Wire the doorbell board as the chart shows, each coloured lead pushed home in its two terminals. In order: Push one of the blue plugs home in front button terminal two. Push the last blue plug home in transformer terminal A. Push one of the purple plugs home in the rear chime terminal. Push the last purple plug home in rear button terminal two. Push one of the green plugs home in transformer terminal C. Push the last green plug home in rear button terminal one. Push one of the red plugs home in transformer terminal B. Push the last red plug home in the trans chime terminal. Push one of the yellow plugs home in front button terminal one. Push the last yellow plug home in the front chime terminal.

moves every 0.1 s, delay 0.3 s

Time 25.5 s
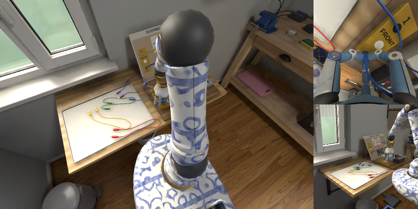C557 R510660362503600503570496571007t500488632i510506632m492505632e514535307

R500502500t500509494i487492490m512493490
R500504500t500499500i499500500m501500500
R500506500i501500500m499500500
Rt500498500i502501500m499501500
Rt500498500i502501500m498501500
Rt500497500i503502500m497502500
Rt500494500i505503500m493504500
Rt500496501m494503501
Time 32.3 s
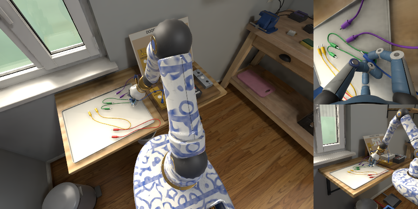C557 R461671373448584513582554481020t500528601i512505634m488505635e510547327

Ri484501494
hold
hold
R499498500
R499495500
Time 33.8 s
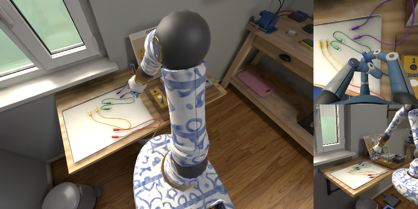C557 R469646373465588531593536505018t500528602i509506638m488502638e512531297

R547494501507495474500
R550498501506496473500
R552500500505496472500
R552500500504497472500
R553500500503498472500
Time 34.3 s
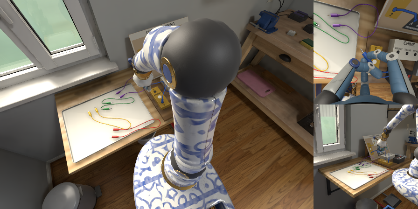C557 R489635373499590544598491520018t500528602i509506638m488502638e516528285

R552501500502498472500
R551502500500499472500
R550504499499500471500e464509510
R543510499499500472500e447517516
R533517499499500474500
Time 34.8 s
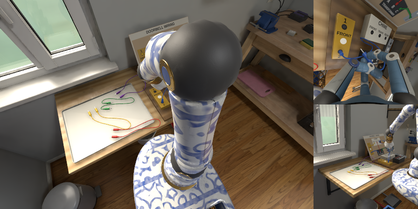C557 R518635373538578550581446524018t500528602i509506638m488502638e511529287

R522521500499501480500
R512521500499501487500
R506515500500501493500
R502508500
hold
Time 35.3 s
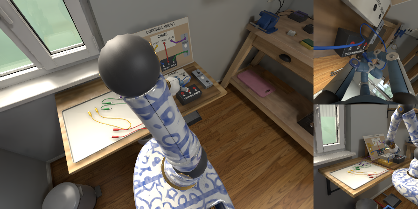C557 R536643372567556548551418525018t500528602i509506638m488502638e484542296

hold
hold
hold
hold
hold
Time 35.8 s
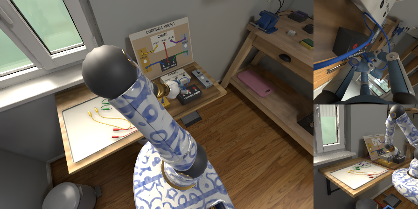C557 R537646372570554548548416525018t500528602i509506638m488502638e480545298

hold
hold
R500500500495499497500
R499500501491499494500
R498500502490499493500
R498501501490499492500
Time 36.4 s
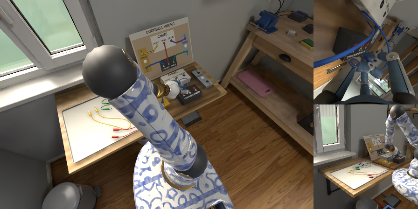C557 R537646372570554547547416526018t500528602i509506638m488502638e480545298

R498501501490499492500
R499501502491499493500
R499503502492499495500
R499506501494499496500
R500507500
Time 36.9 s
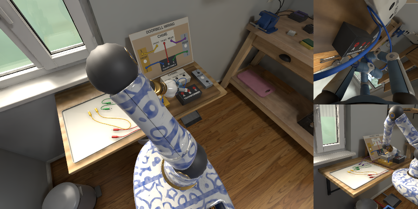C557 R536646373576552539535416542018t500528602i509506638m488502638e480547303

R501507500
R502505500500500500500
R504502500
R505502500
R504502500
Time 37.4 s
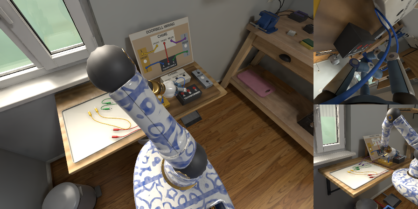C557 R536650373578551536530418548018t500528602i509506638m488502638e477550305

R502502500
R500502500
R499503500
R498504499
R498505499
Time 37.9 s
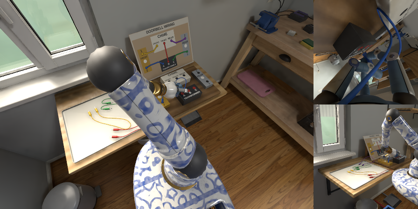C557 R538651373578550536530418549018t500528602i508507638m488502638e477551306

R498506500
hold
hold
hold
R499500500
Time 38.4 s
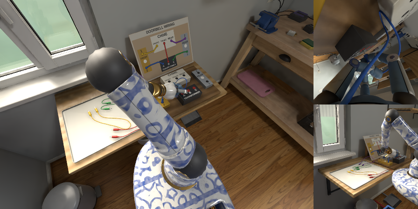C557 R537652373579550536530418548021t500528602i505512637m487502639e475552307

hold
hold
Ri505503501m497504499
Rt500500499i511504500m492506498
Ri511502499m493508498
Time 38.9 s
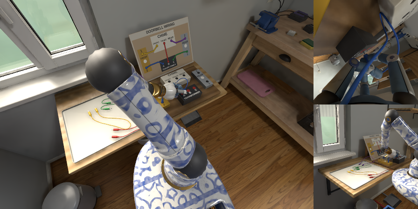C557 R537652373578550536530418548020t500528602i505511637m487500638e475552307

Rt500500499i513503502m490509501
R500499500i515505506m488510506
Ri508502505m495505505
Rt500500501i503500504m500502504
Ri501499504m502501504
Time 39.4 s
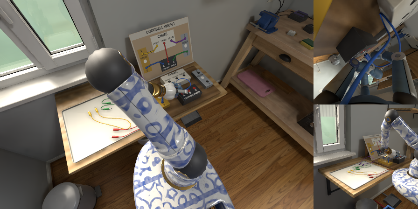C557 R537653373578551536531418549034t500528601i518514638m479509637e476552307

Rt500500501i501499504m500501504
Rm499502504
Rm499501502
hold
hold
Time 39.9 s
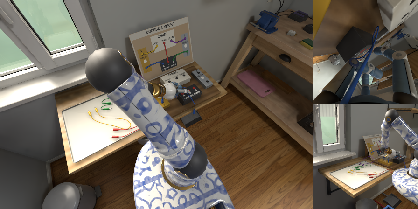C557 R537652373578551536530418549043t500528602i526516646m474514645e476552307

hold
hold
R497499498t500489512i510505497m491505497
R494497496t500463528i505502491m495503491
R493493495499500502500t500455528i501500487m500500487
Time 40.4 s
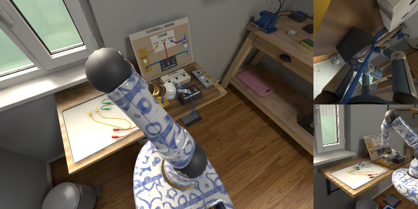C557 R537652373578551536530418549043t500528602i526515646m474515646e476552307

R494491496498501505500i495497489m505497489
R497492498496502512500i492496494m508496494
R500493499492504521500t500495501i491495498m509495498
R504494500488506532500t500498500
R508496503485507541500t500505497i495497496m505497496
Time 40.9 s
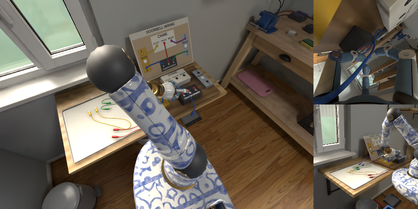C557 R534650371576556534535421550036t500484632i527515633m473515633e483545304

R511498506485507544500t500499500i499499500m501499500
R513500509487507541500t500498500i499499500m501499500
R509502508491505531500t500503497i490495495m510494495
R505504505494502520500t500500501i499500501m501500501
R502503501497501510500t500501500i499500500m501499500
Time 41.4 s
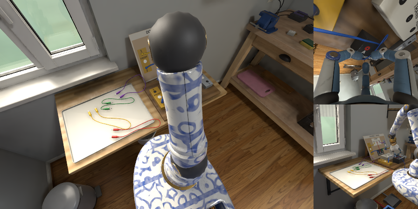C557 R536649371528596510578472556024t500483632i519511631m481511631e517534306

R501501500t500505498i494496497m506496497
Rt500501500i499499500m501499500
Rt500497502i502501503m498501503
Rt500495503
Rm497502502
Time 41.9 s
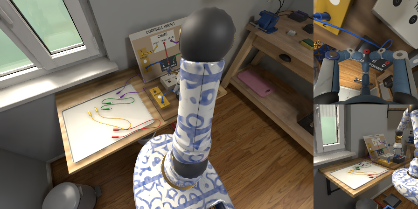C557 R538650373503600502584497555012t500486630i512507629m488507629e523535310

hold
hold
R500496500t500499500
R500491500
R501482499
R502476498501498501500
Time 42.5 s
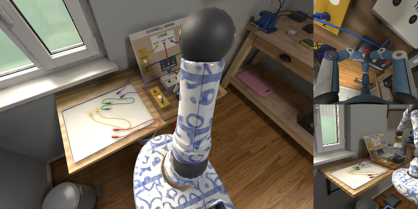C557 R538650373503600502584497555021t500482633i516509633m484509632e523535309

R507478490504493503500
R514485482507487506500
R521491474511481508500
R525497469514477509500
R526500466516476509500
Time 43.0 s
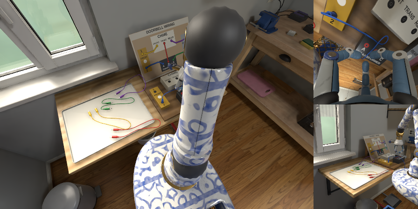C557 R540640370499600506580497560022t500481633i516509633m484509632e527530298

R526502466518475508500
R524509471520475506500
R521518476521476505500
R518528481522477504500
R516534484523478502500
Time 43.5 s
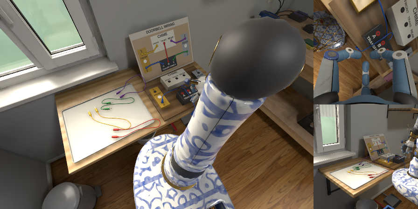C557 R553639354477593530549485586022t500481633i516509633m484509632e533528285

R515537486524480501500
R513537487526481500500
R510536492526482498500
R506535496526484497500e564548519
R502532500522488498500
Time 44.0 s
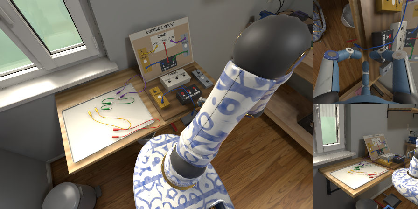C557 R562656344456573552516449585022t500481633i516509633m484509632e557540306

R500526502516492498500
R498517502508495498500
R499509501503498499500
R500504500
hold
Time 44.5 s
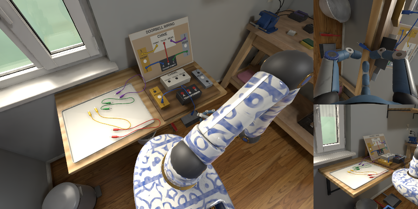C557 R563672343444552565497421561022t500481633i516509633m484509632e581561313

hold
hold
hold
Rt500511506
Rt500515502
Rt500521491
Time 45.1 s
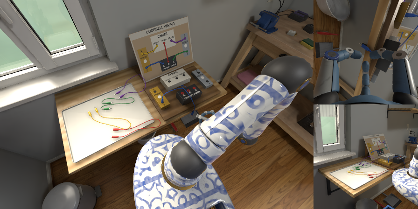C557 R563674344444551565496420560022t500481633i516509633m484509632e582562314

Rt500524484
Rt500522482
Rt500519481
Rt500517480
hold
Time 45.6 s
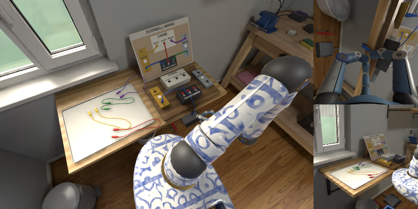C557 R563674344444551565496420560014t500507625i516509633m484509632e582562314

hold
R498503503
R495507507499500499500
R492511511
R490513514499500499500
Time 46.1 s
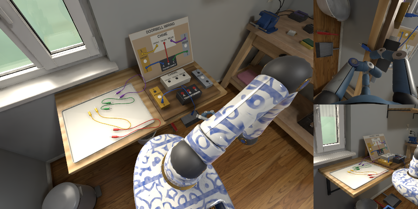C557 R563674344444551565496420560027t500528602i516509633m484509632e582562314

R490514514499500498500
R490512513
R491509510
R493505508t500500499
R496502506
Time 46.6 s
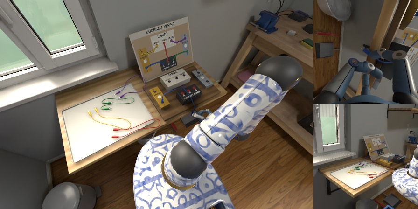C557 R559680350445554564494421561028t500528602i516509633m484509632e581566319

R498501504t500500499
hold
hold
Rt500500501
Rt500500502
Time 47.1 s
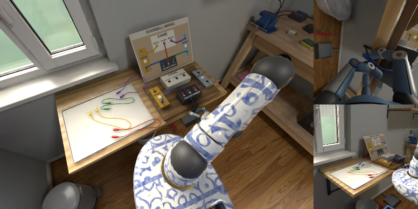C557 R556683354445554564494421561027t500528601i516509633m484509632e581568321

hold
hold
R500499501
R500497501t500500498
hold
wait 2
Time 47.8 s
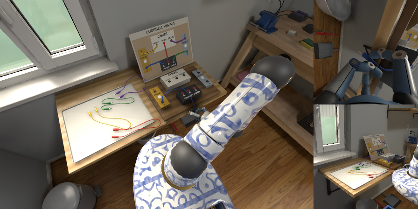C557 R556682354445554564494421561027t500528602i516509633m484509632e581567321

Rt500500501i491495502m509496502
hold
Ri493497502
Rt500500501i497501501
Ri497503500m504500499
hold
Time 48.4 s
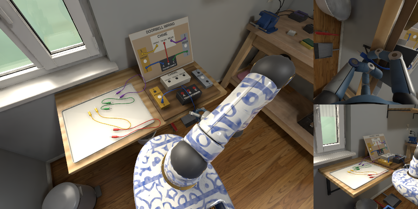C557 R556682354445554564494421561020t500528602i512505636m488506635e580567321

Rt500500498i498503500
hold
hold
R501499498
R503498495
R505497492
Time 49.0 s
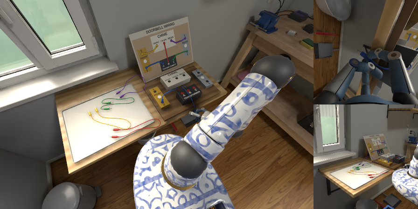C557 R556682354445554564494421561020t500528601i512505636m489505636e580567321

R506496491t500500502i497500499
R504497494
hold
hold
R500500500t500500499m503500499
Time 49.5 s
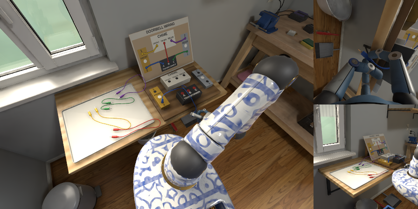C557 R558680350445554564494421561021t500528601i513508638m489506636e581566319

Rt500500498i491495501m509495501
Ri489493497m512494496
hold
Rt500500501i488496493m511498493
Ri489499494
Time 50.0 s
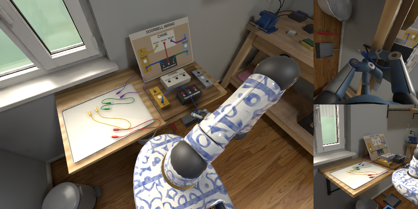C557 R558680350445554564494421561020t500528601i512506640m490504639e581566319

Rt500500502
hold
hold
hold
hold
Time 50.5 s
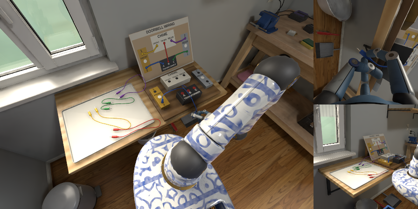C557 R558680350445554564494421561018t500528602i512503640m490501638e581566319

R500497500
R500493500
R500486500
R499479501501499499500
R496470503503498498500
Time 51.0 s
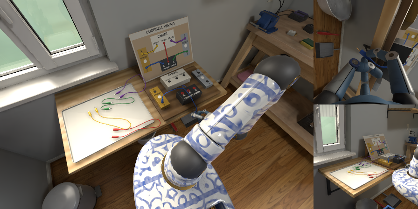C557 R558679350445554564494421561018t500528603i512503640m490501638e581565318

R495462505504498497500
R493456506505497496500
R492454507506497495500
R493454508506497495500
R492454508506496495500
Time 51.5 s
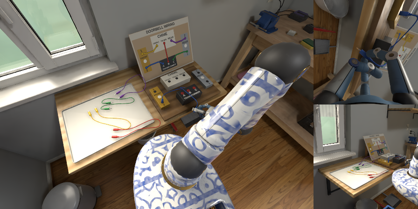C557 R557661352446553565488419557018t500528603i512503640m490501638e569549311

R490457510506496495500
R487462514506497495500
R481475522506497495500
R475489529506497495500
R473502531506497495500
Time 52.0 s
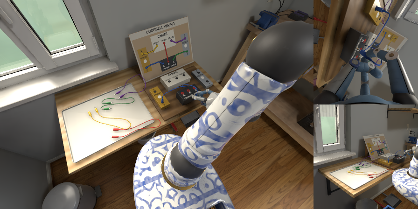C557 R552638358447552567476415547018t500528603i512504640m490501638e549533297

R476511527506497495500
R484517519504498496500
R491519511502499498500
R496514504501500499500
R499508501
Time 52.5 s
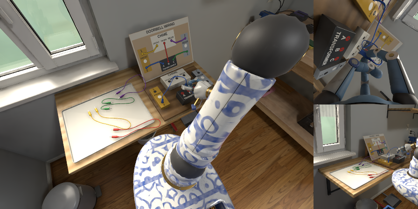C557 R539639372448550569466414537018t500528603i512504640m490501638e546534302

R500504499
hold
R500500500
hold
hold
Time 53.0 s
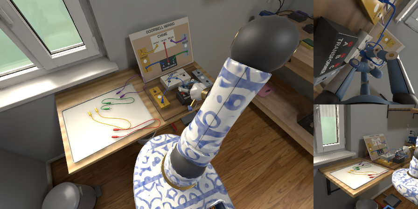C557 R538643373448550569465414536018t500528603i512504640m490501638e548536306

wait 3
R503505498501499499500
R504510497502499498500
R503510498
R501508500
R501505502
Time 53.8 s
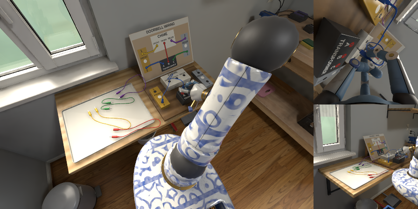C557 R539645372448550570464414535018t500528603i512504640m490501638e550538308

R500503503
R500502504
R500502504
R500502502
R500502500
